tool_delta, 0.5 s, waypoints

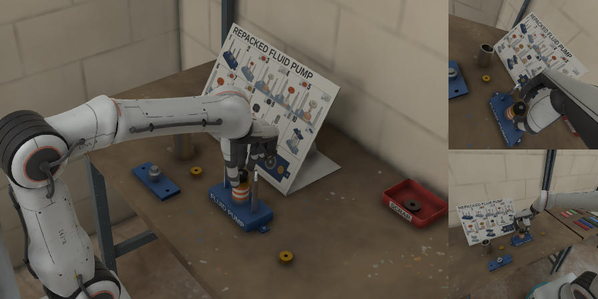R 39 988 1222, 0 100 0, 37 -1 93, 48, tips 22 31 176, 33 101 178, 9 101 178, -14 57 94, -30 56 84. Base. Camera 1104, 0 60 80, 100 0 0

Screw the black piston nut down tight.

R500500500500500500483t500508500i500490500m500490500r500500500l500500500 B500500500
